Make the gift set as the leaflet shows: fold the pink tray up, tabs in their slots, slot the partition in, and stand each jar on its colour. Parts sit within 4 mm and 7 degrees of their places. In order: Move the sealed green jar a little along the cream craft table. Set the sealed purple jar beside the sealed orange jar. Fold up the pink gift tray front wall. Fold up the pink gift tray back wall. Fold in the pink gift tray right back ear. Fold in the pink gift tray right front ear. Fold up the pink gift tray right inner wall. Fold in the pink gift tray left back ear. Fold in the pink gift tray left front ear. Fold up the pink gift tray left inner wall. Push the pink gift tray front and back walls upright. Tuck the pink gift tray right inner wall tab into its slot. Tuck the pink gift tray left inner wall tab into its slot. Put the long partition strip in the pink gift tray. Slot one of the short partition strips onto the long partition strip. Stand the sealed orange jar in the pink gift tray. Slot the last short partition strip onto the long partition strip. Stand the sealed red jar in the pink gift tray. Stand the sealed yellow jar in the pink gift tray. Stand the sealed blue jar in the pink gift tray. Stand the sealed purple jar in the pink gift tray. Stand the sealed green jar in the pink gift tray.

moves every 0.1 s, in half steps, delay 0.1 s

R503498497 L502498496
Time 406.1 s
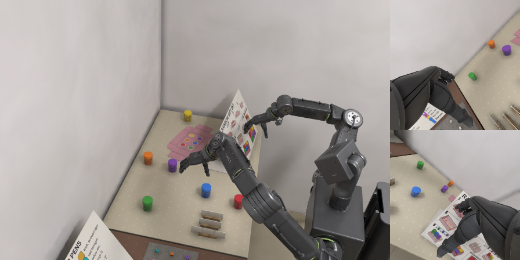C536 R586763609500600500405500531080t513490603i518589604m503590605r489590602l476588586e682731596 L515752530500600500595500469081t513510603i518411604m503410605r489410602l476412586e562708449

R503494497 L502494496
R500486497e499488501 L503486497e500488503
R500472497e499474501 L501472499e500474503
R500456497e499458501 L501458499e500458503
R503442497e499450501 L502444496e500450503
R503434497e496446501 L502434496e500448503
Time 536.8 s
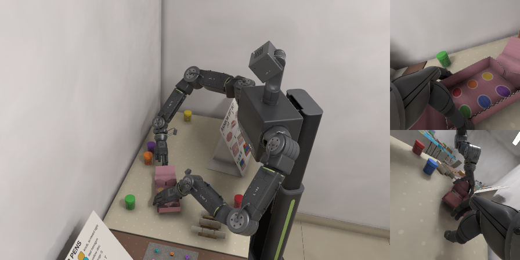C536 R481822618503598479513479403032t513517604i520562606m505562605r492534555l482533550e516733684 L489823560497594534599498515081t513517599i517405601m504405603r489395592l476413586e561776489

R507498457 Li500502501
R509498457 Lt500496502i500503502m500503501
R509496457 Lr500501501
R509486457498500500500
R508472455494500499500 Lt500497501
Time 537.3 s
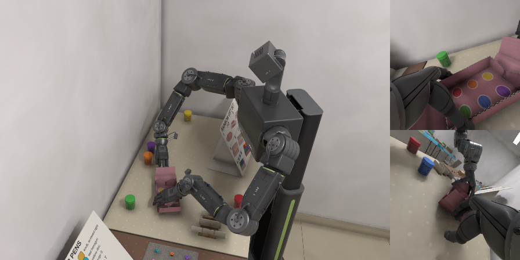C536 R482821608503598479513479403032t513517604i520562606m505562605r492534555l482533550e512734679 L489823560497594534599498515081t513518599i518404601m504405603r489395593l476413586e561776489

R508464453 Li500503501m500502501r500501501
R507464451494500499500 Lt499498501i500502501
R509470447494500499500 Lt499499500r500501501
R510480444 Lm500502500r500502501
R508494445 Lt500499500
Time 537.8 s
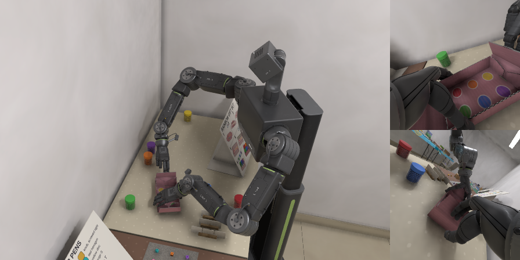C536 R483815599504597475513475404032t513517604i520562606m505562605r492534555l482533550e510732678 L489823560497594534599498515081t513518599i518404601m504405603r489396594l476413586e561776489

R507506449 Lm500501500
R508510461 Li499502500
R505506476
hold
hold
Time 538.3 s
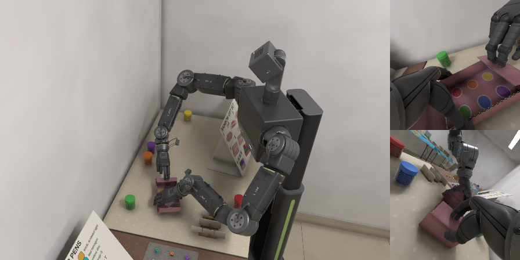C536 R484816590504597474513474404032t513517604i520561605m505562605r492534555l482533550e507733673 L489824560497594534599498515081t513518599i517405600m504405603r489397594l476413586e561776489

Ri500502500 Lt500498501i500502501m500502501
Lt501496502m500503501
hold
Ri501502500m500501500 Lt501498501m500502500
R503508495 Lt500499500i500501500m500501500
R505522487504500501500 Lt499500500i499500500m500499500
R504534483509500502500t500503500i500499500m500499500 Lt500501499i500499499r500499499l500499499
R505538485511500502500t500509498i499495499m500496499r500500499l500500499 Lt500502499i500498499m500498499r500498498l500498499
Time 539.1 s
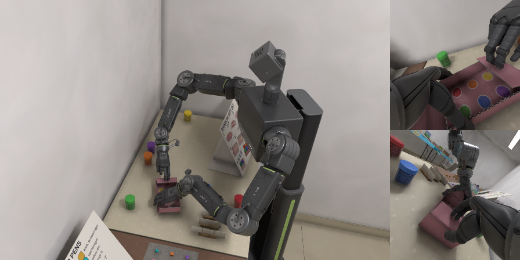C536 R484818590503597475513474404033t513517604i520563605m505562605r492534555l482533550e507734672 L489824560497594534599498515081t513518599i517405600m504405603r489397594l476413586e561776489

R502538491515500503500t501515497i499492499m500493499r500500497l501500498 Lt499503498i500497498m500498498r500497498l500497498
R503536497519500502500t500498500i500500501m500501500r500500501l501500500 Lt498503498i500497498m500497497r500496497l500497498
R503532497521500503500t500496501i500502501m500501501r500500501l500500501 Lt498503498i500497498m500496498l500497498
R502526498519500502500t500506499i499496499m500497499r500500501l500501500 Lt501502499r500499500l501497498
R500518500515502503500t500498501i500499500m500499501l500500501 Lt502505497i500495497m500493495r500497498l500492494
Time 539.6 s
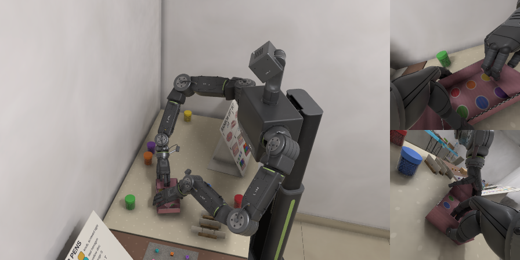C536 R485826588502599485514485402026t513521604i520560606m505560605r492534555l482533550e503734664 L489824560497594534599498515081t511522597i517401598m504401600r489393591l476408583e561776489

R500516502513502503500i500499500r500500501 Lt502508494i500490493m500489491r500496497l499491491
R500516502513500501500i500502501m500497501 Li500491493m500491492l498490489
R501512506511500502500t500508498i500497499m500497499r500500502l500500499 Lt500504496
R501502506511500502500t500511498i500496499r500500499 Lt500502497
R501496506509500502500t500512498i500495499m500497499l500500498
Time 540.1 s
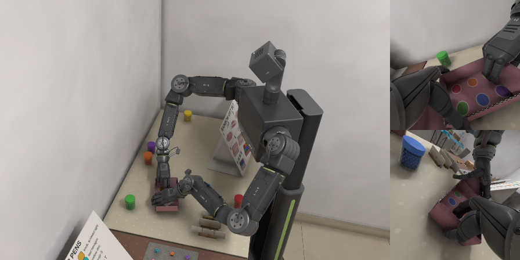C536 R485829588501600495513495401025t513520605i520558605m505556605r492534555l482533550e500731658 L489824560497594534599498515081t513531590i517390590m504390591r489389588l475398574e561776489

R503494503506500501500t501511497i500496499m500497499r500500498 Ll499497496
R501494504t501512497i499495499m500496499r500500498l500501498
R501494504502500500500t501513497i499495499m500496499 Lt499500500
R501494504t500514496i499495499m500496499r500500498
Rt500515496i500494499m499496499 Li500501501
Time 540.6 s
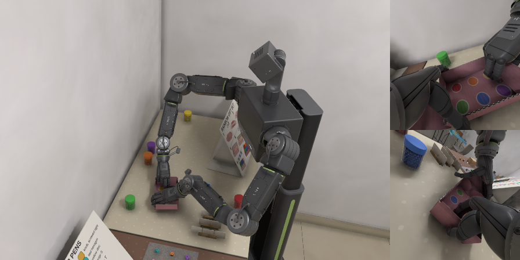C536 R485829590500600500513500401016t513525604i519554604m505553604r492535553l482534547e498728656 L489824560497594534599498515081t513532589i518389589m504389591r489389588l474396571e561776489

R502494502t501517494i500494498m499495498
R502494502t501518494i499493498m500495498l500500499 Li499502501
Rt501520493i499493498m500495498 Lt500499500
R500494502t501521492i499493498m500495498
R500494502t501522491
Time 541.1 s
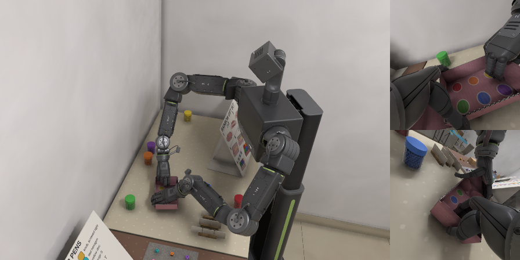C536 R485828590500600501514501401012t513526604i519552604m505550603r492536553l482534546e498727656 L489823560497594534599498515081t513531588i519390589m504389591r489389588l474396571e561776489

Rt501523491i499493498m500495498
Rt501524491i499492498r500499498 Lt499500501i498502501
Rt501525490m500494498r500500498l501500499
Rt502526489i499492497 Lt498500501
Rt502527488i499491496m499494497
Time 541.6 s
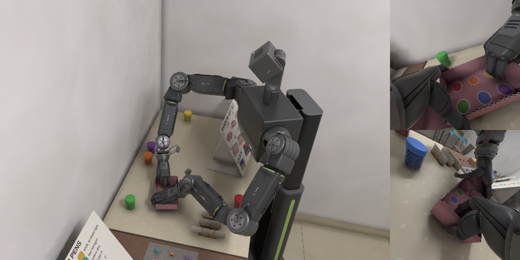C536 R484828591500600501514501401011t513527604i519551605m505549604r491537553l482534546e498727656 L489823560497594534599498515081t513531589i518390589m504389591r489389588l474395570e561776489

Rt502527487m499493496r500499499 Lt499499500i498502502
Rt502528486 Lt498499500
Rt502529486i498491496m500493496 Lt499499500i498502502
Ri498490496m500493496r500499499l500501499
Rt503529485m500492496
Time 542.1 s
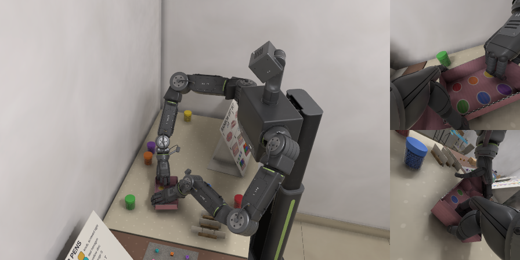C536 R484828591500600501514501401008t513528604i520550604m505549603r491538553l483534546e498727656 L488823560497594534599498515081t512531589i517389589m504389591r489389588l474395570e561776489

Rt503530484i499489496r500499499
Rt503528486i499491496r500499499 Lt501500500
R502494500t501513496i499496499m499497499r500499500
R502490500t500499500i499501500m500501500r500499500
R502488500t500499500i500502500m500502500 Li500503502
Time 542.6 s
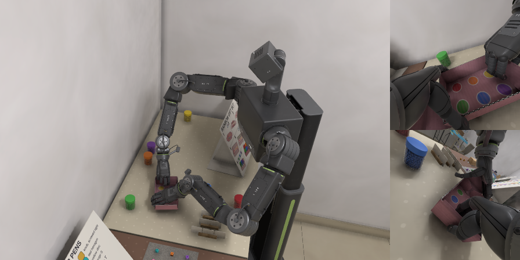C536 R484828591500600501514501401007t513529604i519549604m505548603r491539553l482535545e498726656 L488823560497594534599498515081t512531589i517389589m504389591r489389588l474395570e561776489

R502488500t500499500i500502500m500502500
R502492500496504499500t500500499i500502500m500503500
R502498500492510500500t500499499i500504500m500504500
R502504498487514499500t500494500i500510501m500509501r500499500l500499502 Li501501501
R500506498485514499500t500498500i501506501m500504502r500498500
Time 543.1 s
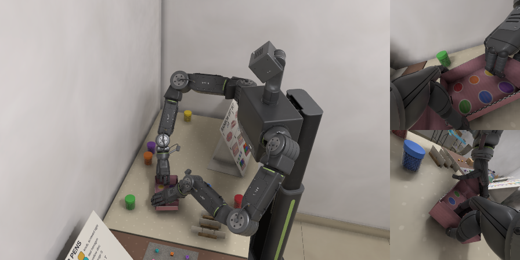C536 R484826590500600499512499401017t513522604i519553604m505552603r491538553l482535545e499726658 L489824560497594534599498515081t513531589i517391591m504389591r489389588l474395570e561776489

R500512500489512498500t500497500i501505501m500505502r501496502l500499503 Li501499500
R500518500498506500500t499501500i501500500m500503501r501496502l500499504 Li500498499
R502516500506502501500t500501500i500496500m500502500
R502510500509500502500t500501500 Li500499499
R501504504510500500500t500503500i500499500m500499500
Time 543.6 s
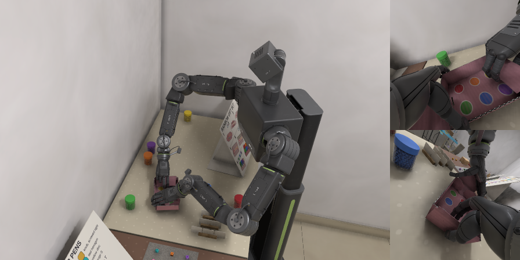C536 R484828590500600494505494400029t512518604i520559605m505560605r492534555l482533549e501731660 L489824560497594534599498515081t513531589i518390590m504389591r489389588l474395570e561776489

R501500506508500500500t502521495i499493498m500490497r500500499l500500499
R502498508508500500500t504536485i498485495m499483493r500500498l501500498
R501496506t506542477i497480492m499481491
R501494504i498487494m499488494r500500498l501500498
R501492504t506540476i499489496m500491497r500500498l500500498 Li499503501
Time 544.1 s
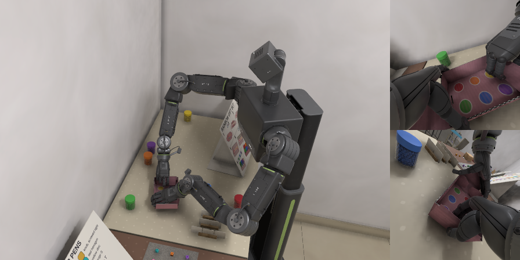C536 R484829591500600501505501400006t513527603i518545602m505546600r492536555l483533548e498727656 L488823560497594534599498515081t513531589i519388588m504389591r489389588l474395570e561775489

Rl500500498 Li498503502
R502492502496504499500r500500497l500500498 Li498504502m499501500
R502492500 Li498504503
R500492500i498493496r500499496l500500498 Li498504503
R500492500 Lm500501501
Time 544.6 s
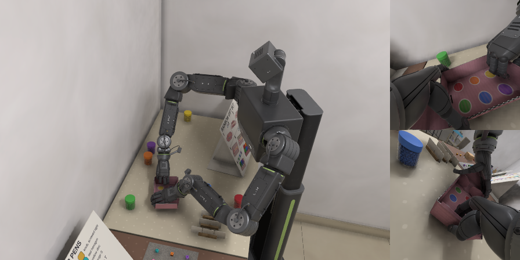C536 R484828592500600501505502400001t513530603i519543602m506544601r491540555l482533545e498726657 L488823560497594534599498515081t513531589i519388588m503389590r489389588l474395570e561775489

R500492502t505536477l500501498 Li498505504m500501501
R502492502i500492496
Li497506504
R502494500l500501500
Ri498494497 Lt499500500i497506504
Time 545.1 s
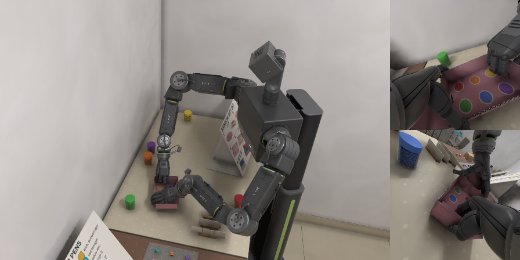C536 R484828592500600502505502400001t512530603i519543602m506543601r491541555l482534543e498725657 L488823560497594534599498515081t513531589i518389589m503389591r489389588l474395570e561775489

hold
Rl500501499 Li498506504
R502496500496502501500t505532481i499495498m499496498
R502500500500502500500t503526487i500499499m499500500 Li498506505
R502506498502502500500t502521491i501502501m499502501
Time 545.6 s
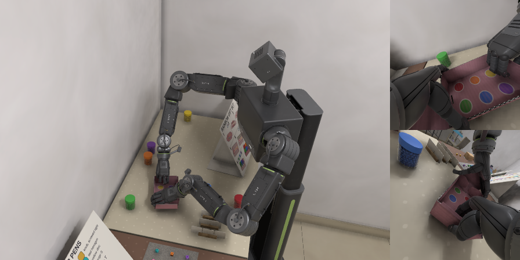C536 R484828592499600502506502400002t512530603i518544602m505544601r491541555l482535542e498725656 L488823560497594534599498515081t512531589i518390589m503390591r489389588l474395570e561775489

R502510498504502499500t501517493i501503501m499503501r500498496
R502512498506502501500t501514495i501503501m500503501
R502512498506502501500t500512496i501503501
R502510498506502501500t500511496m500501501r500498498
Rt500510497i500499500m500501501 Lt500500501i500503502
